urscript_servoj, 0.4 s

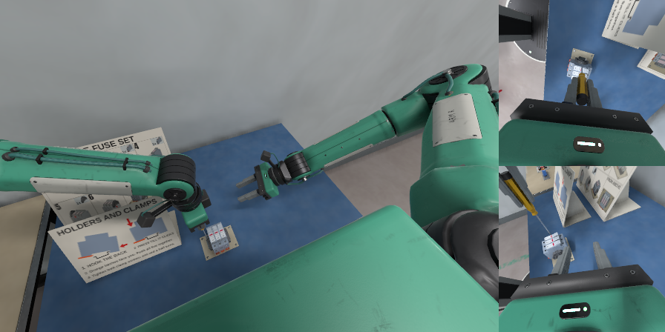R joints 94 58 -138 119 -145 -10 -152, 465 -150 152, 22 83 -50, 97 -26 -1, 44. L joints 96 17 -110 122 85 -71 -159, 391 3 204, 0 -1 -100, 99 11 0, 17. Torso joints 738. Base. Camera 126 -33 723, 58 -26 -77, -40 -92 0
servoj([1.6358, 1.0045, -2.4009, 2.0777, -2.5268, -0.1743, -2.6498]) # right
rq_move(152) # right
servoj([1.6836, 0.3018, -1.9226, 2.1341, 1.4872, -1.2315, -2.7784]) # left
rq_move(215) # left
set_torso([0.738])
set_base([0.000, 0.000, 0.0000])

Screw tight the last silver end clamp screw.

servoj([1.6341, 1.0049, -2.4000, 2.0774, -2.5270, -0.1743, -2.6508]) # right
servoj([1.6975, 0.3103, -1.8832, 2.1545, 1.5059, -1.2751, -2.0025]) # left
rq_move(255) # left
set_base([0.000, 0.000, 0.0001])
